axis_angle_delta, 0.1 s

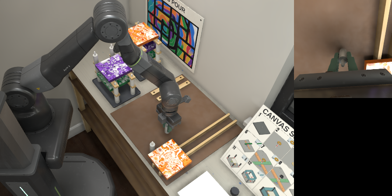R 78 -551 842, 0 0 -100, -81 -58 0, 20. Base. Camera -627 -461 1919, 63 0 -78, 0 -100 0

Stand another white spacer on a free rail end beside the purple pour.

position: 0.2 0.1 2.0; gripper: 0.0
base: 0.0 0.0 0.0
